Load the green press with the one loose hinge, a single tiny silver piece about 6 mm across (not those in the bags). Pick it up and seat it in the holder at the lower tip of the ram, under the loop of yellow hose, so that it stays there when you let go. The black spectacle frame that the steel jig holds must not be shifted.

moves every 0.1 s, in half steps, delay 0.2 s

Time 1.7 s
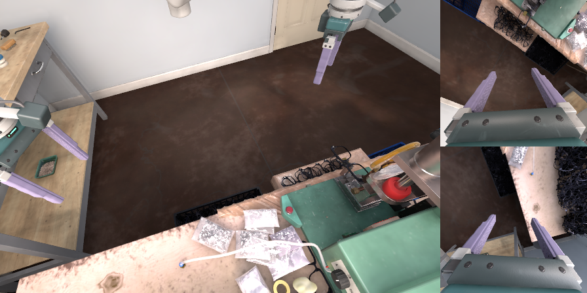C555 R420586294504600499487499401080e388526342 L560596370500600500442500418080e568532425

hold
R500502500 L500502500
R500508500e500508500 L500508500e500508500
R500518500e500518500 L500518500e500518500
R500526500e500528500 L500526500e500528500
R500532500e500534500 L500534500e500534500
R500542500e500540500 L500542500e500540500
R500548500e500544500 L500548500e500544500
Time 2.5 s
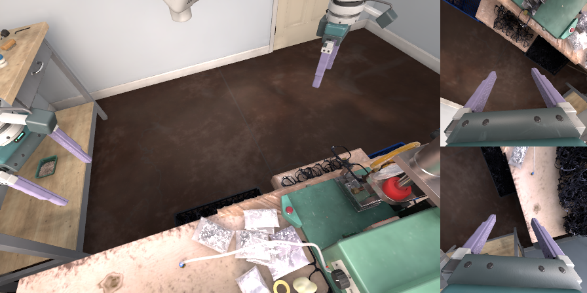C555 R420589294504600499487499401080e388529342 L560600370500600500442500418080e568536425

R500556500e502548501 L500554500e497550500
R500546500e500544500 L500546500e498544499
R500542500e500542500 L500542500e500542500
R500540500e500542500 L500540500e500542500
R500544500e500542500 L500544500e500542500
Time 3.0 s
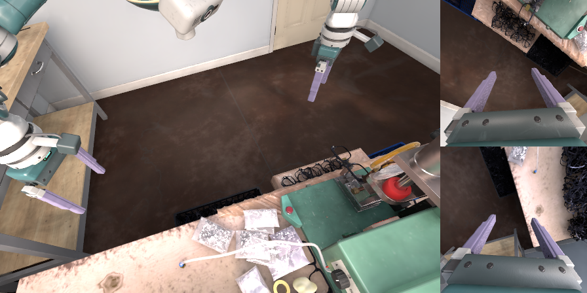C555 R420602294504600499487499401080e388541342 L560612370500600500442500418080e568548425

R500540500e500542500 L500540500e500540500
R500542500e500542500 L500542500e500542500
R500540500e500542500 L500540500e500542500
R500542500e500542500 L500542500e500542500
R500542500e500542500 L500542500e500542500
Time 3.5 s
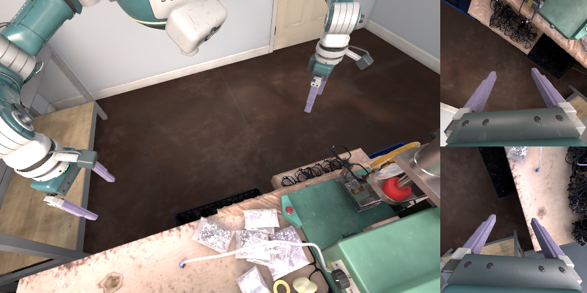C555 R420613294504600499487499401080e388552342 L560623370500600500442500418080e568559425

R500542500e500542500 L500542500e500542500
R500538500e500540500 L500538500e500540500
R500538500e500540500 L500538500e500538500
R500540500e500538500 L500540500e500538500
R500540500e500538500 L500540500e500538500
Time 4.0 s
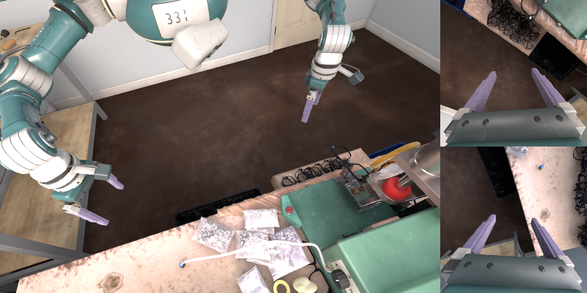C555 R420624294504600499487499401080e388563342 L560634370500600500442500418080e568570425

R500540500e500538500 L500538500e500540500
R500538500e500538500 L500536500e500538500
R500536500e500538500 L500536500e500536500
R500538500e500538500 L500540500e500538500
R500538500e500538500 L500538500e500538500
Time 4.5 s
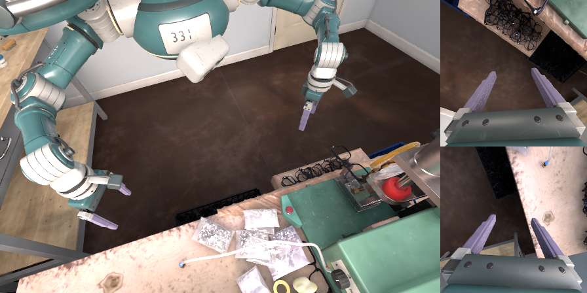C555 R420634294504600499487499401080e388573342 L560644370500600500442500418080e568580425

R500538500e500538500 L500538500e500538500
R500538500e500538500 L500538500e500538500
R500536500e500538500 L500536500e500538500
R500536500e500538500 L500536500e500538500
R500540500e500538500 L500540500e500538500
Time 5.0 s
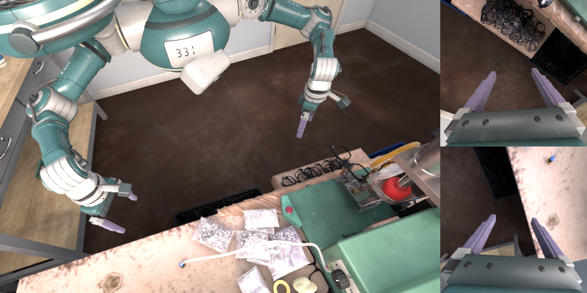C555 R420644294504600499487499401080e388583342 L560654370500600500442500418080e568590425

R500540500e500538500 L500540500e500538500
R500536500e500536500 L500536500e500536500
R500532500e498536499 L500532500e502536501
R500528500e498536499 L500528500e503534500
R500518500e498526499 L500518500e503524500
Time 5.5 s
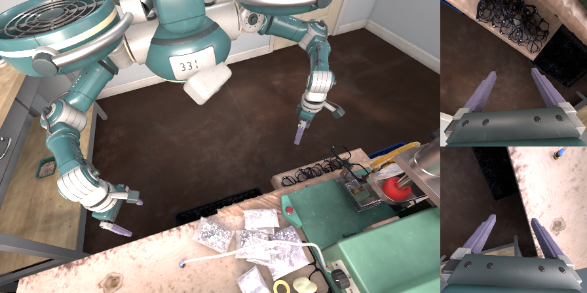C555 R420654294504600499487499401080e388593342 L560664370500600500442500418080e568600425

R500508500 L500508500
hold
hold
hold
hold
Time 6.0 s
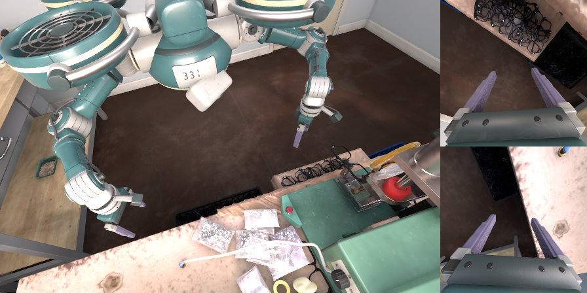C555 R420658294504600499487499401080e387599342 L560668370500600500442500418080e569605425

L498498477492504493460
L498494453485508487460
L496488434480512483460
L497486424477514478500
L496484415475516476500
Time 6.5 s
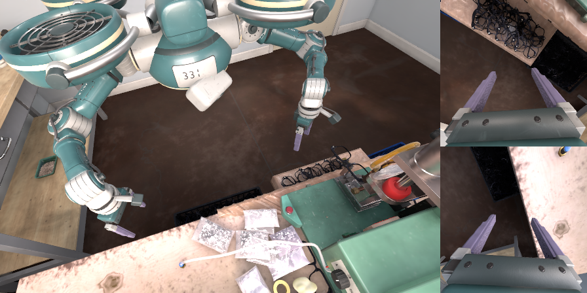C555 R420658294504600499487499401080e387599342 L560668364506600493439498421080e568607423

L497484411474518478460
L499482409474518478460
L500478408474518478460
L500476402474518478467
L502476399474518478500
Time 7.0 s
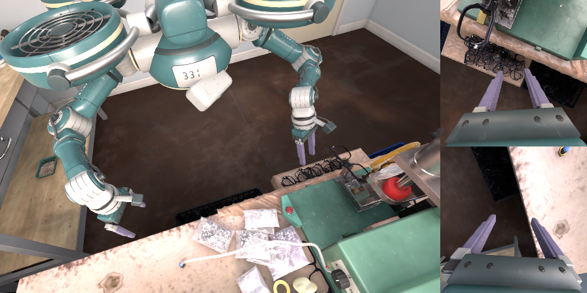C555 R420658294504600499487499401080e387599342 L560663341523592469427495432042e564614413

L502476399474518478500
L501478401474518478500
L500482408477518480500
L500486421480514483500
L500490439483510486500
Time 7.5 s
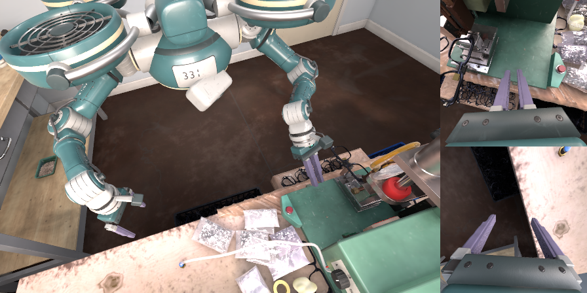C555 R420658294504600499487499401080e387599342 L560657315533578446416497445014e558617401

R500500500 L500494460488508490500
L500500482
hold
hold
L500500500
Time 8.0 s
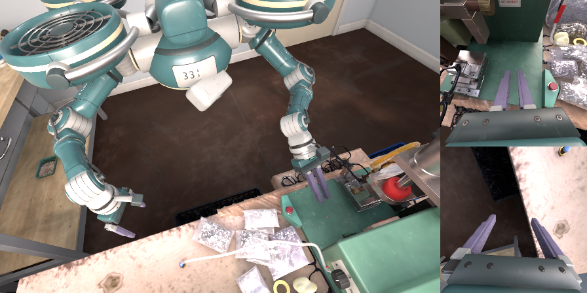C555 R420658294504600499487499401080e388599342 L560655303535569436412500452014e555618394

L503502497500502500500
L506512487500508500500
L511526475500516500500
L513536466500522500500
L513540464500524500500
L510536469500520500500
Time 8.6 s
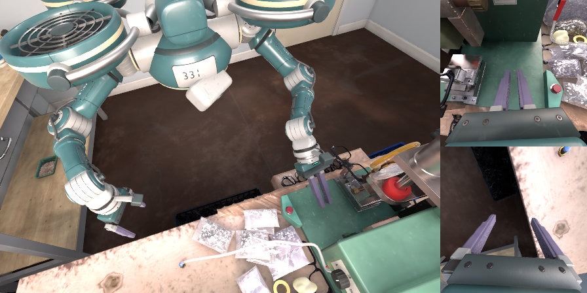C555 R420658294504600499487499401080e388599342 L561659299530569434409500459014e555618394

L507526480497512500500
L502516491
L501506498500502500500
hold
hold
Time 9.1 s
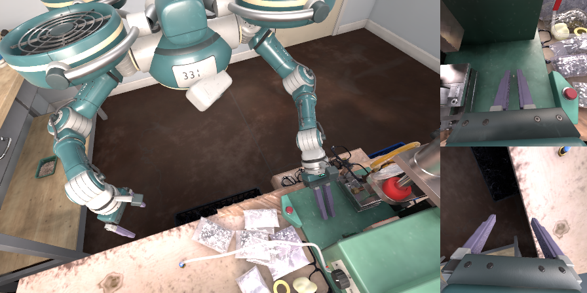C555 R420658294504600499487499401080e388599342 L563666294522568430405500470014e553617391

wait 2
L502502501
L502504501
hold
L500504500
L500504500
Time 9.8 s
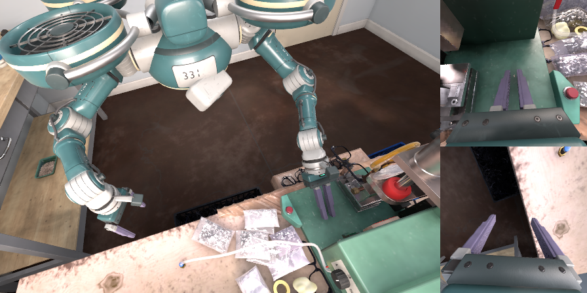C555 R420658294504600499487499401080e388599342 L564666294522568430404500470014e553617391

L500504500
L500504500
hold
L499504502
hold
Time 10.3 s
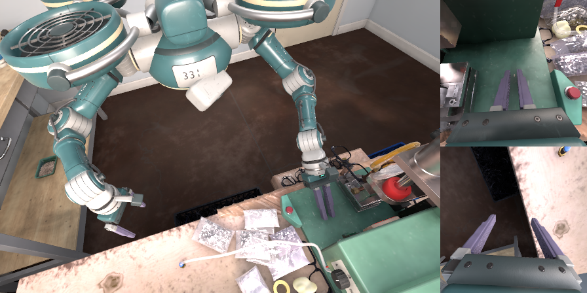C555 R420658294504600499487499401080e388599342 L564667294522568430405500470014e553617391

L500500500
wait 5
L497500500
L497498500
hold
hold
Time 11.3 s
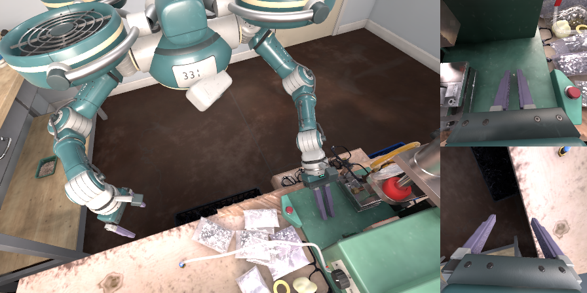C555 R420658294504600499487499401080e388599342 L563667294522568430404500470014e553617391

hold
L500500500500500500486
hold
hold
hold
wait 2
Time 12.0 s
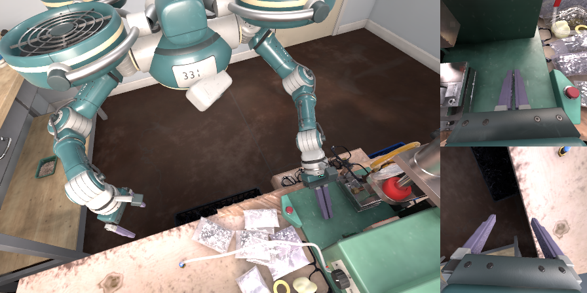C555 R420658294504600499487499401080e388599342 L563667294522568430404500470003e553617391

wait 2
L503482505498500499505
L507464511494500498500
L518450528485502495500
L526444546477502493500
L533440557470502492500
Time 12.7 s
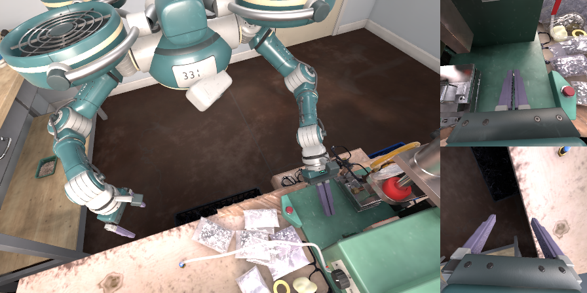C555 R420658294504600499487499401080e388599342 L564662296522566428404500470003e555617393

L534442558467502493500
L538442557467502490500
L542442552467502490500
L546452550467500490500
L549464547468500491500
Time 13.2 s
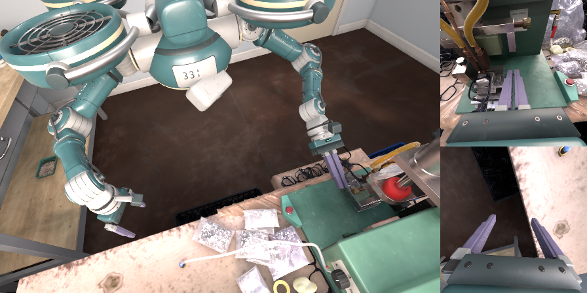C555 R420658294504600499487499401080e388599342 L573647310526542413404500472003e564614415

L547478535475500492500
L543490518481500494500
L528496498487498497500
L516500487
L506500487
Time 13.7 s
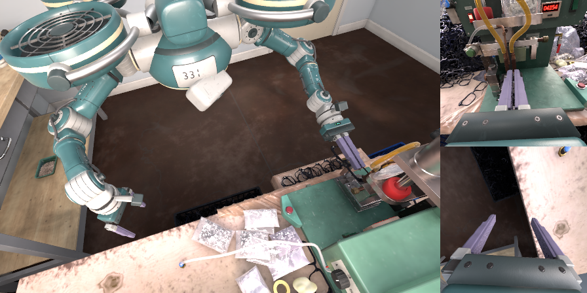C555 R420658294504600499487499401080e388599342 L585639319527520406404500473003e562616429

hold
L500502500
hold
hold
L500502497
L501502496
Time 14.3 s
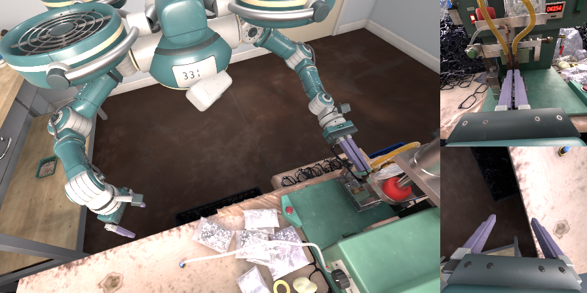C555 R420658294504600499487499401080e388599342 L586640317528518406404500472003e560618427

L502502494
L502502494
L502502494
L501500496
L501500496
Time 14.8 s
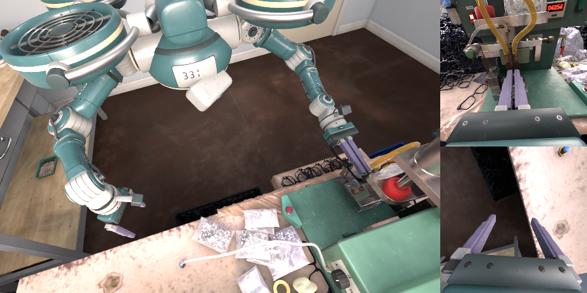C555 R420658294504600499487499401080e388599342 L586640316528518406404500472003e560618426

hold
L503500497
L501500496
hold
L500500497
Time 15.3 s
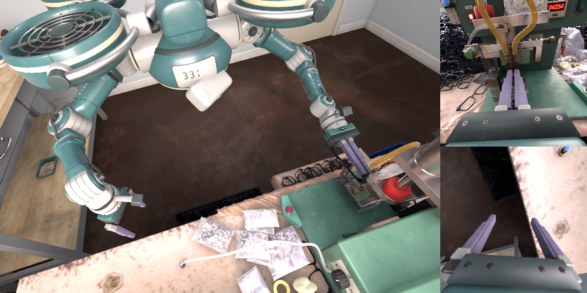C555 R420658294504600499487499401080e388599342 L587640315528518406404500472003e560618425

L500500497
L501500496
hold
L500500500
hold
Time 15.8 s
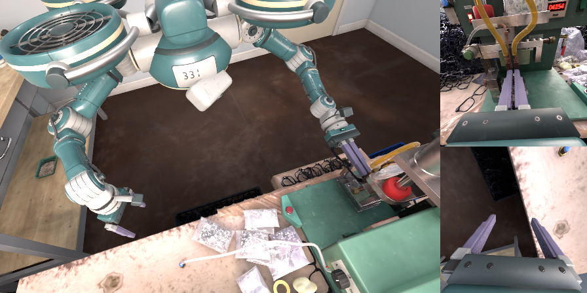C555 R420658294504600499487499401080e388599342 L587640314528518406404500472003e561619424

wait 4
L502500501
hold
L502502501
hold
L500504500
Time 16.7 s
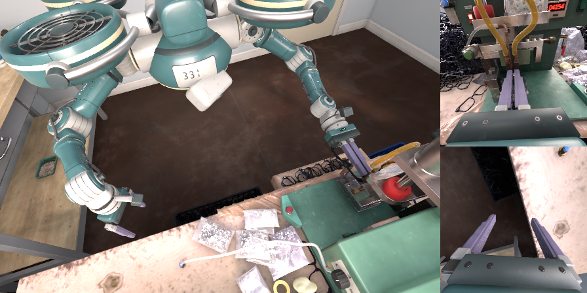C555 R420658294504600499487499401080e388599342 L587640314528518406404500472003e561618424

hold
L500502500
L500502500
hold
L500502500
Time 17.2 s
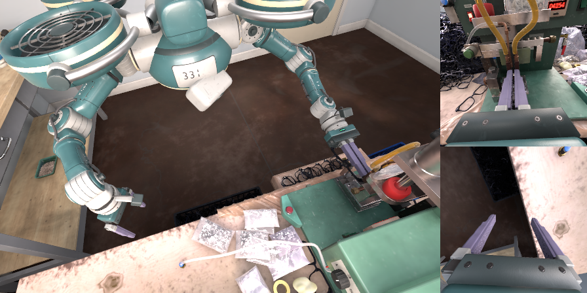C555 R420658294504600499487499401080e388599342 L587641314528518406404500472003e560619424

L500504500
hold
L500500500
hold
hold
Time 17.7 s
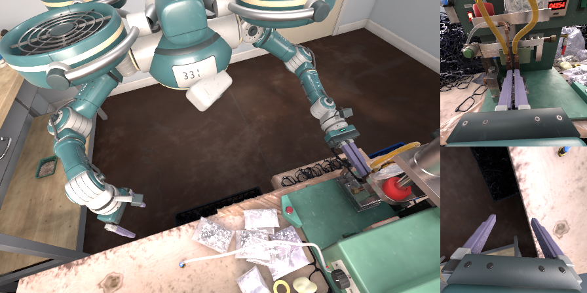C555 R420658294504600499487499401080e388599342 L587641314528518406404500472003e560619424

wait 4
L499500502
hold
L500500503
hold
L499500502
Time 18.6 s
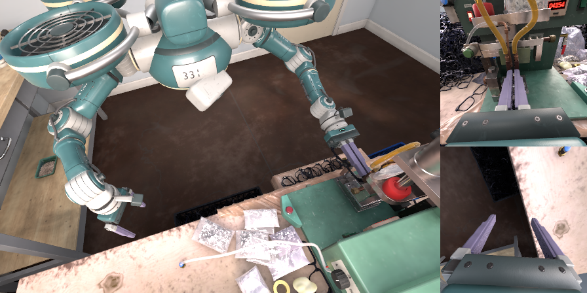C555 R420658294504600499487499401080e388599342 L587641314528518406404500472003e560619424

L499500502
hold
L500500500
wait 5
L500500500500500500512
hold
hold
hold
hold
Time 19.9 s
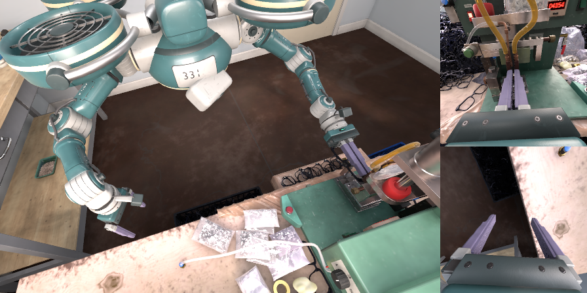C555 R420658294504600499487499401080e388599342 L587641315528518406404500472003e560619425

hold
hold
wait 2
Le506492500
Le511484499
Le514482499
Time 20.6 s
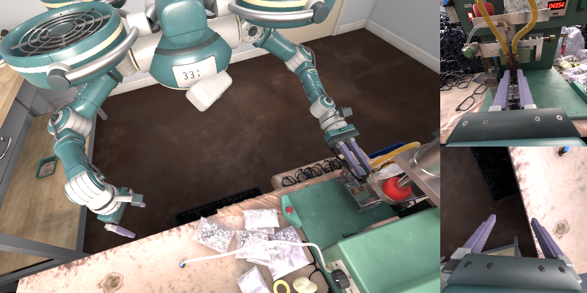C555 R420658294504600499487499401080e388599342 L587641315528518406404500472015e560619425

Le515480497
Le514480496
L499498507e513478503
L495496522
L489490535507502501500
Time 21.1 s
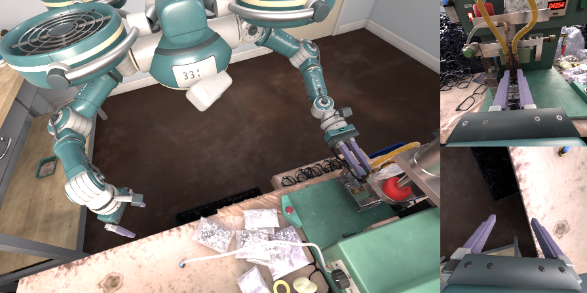C555 R420658294504600499487499401080e388599342 L587641315528518406404500472015e563615424

L486480544516500503500
L488474542523500507500
L490476536528500508500
L493474533529500509500
L493476533529500509500
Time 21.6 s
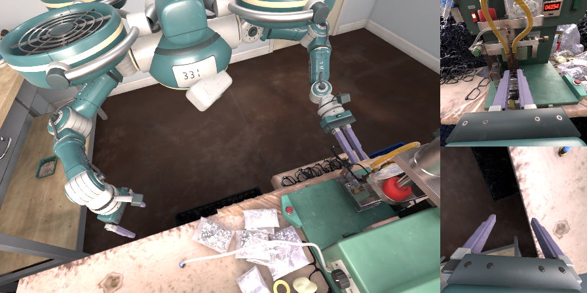C555 R420658294504600499487499401080e388599342 L584636324527530409404500472015e570598430

L492478530528500508500
L492482522522500505500
L494488513513502503500
hold
L499500502502500501500
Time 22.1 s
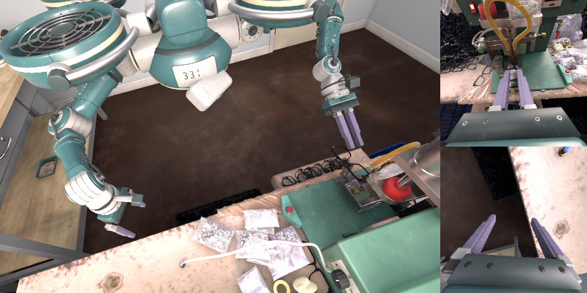C555 R420658294504600499487499401080e388599342 L582631332524552418404500472015e572576430

hold
hold
hold
hold
hold
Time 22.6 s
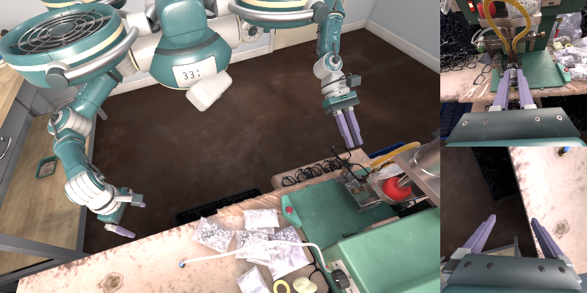C555 R420658294504600499487499401080e388599342 L582630332524553419404500472015e572574430

hold
hold
hold
hold
hold
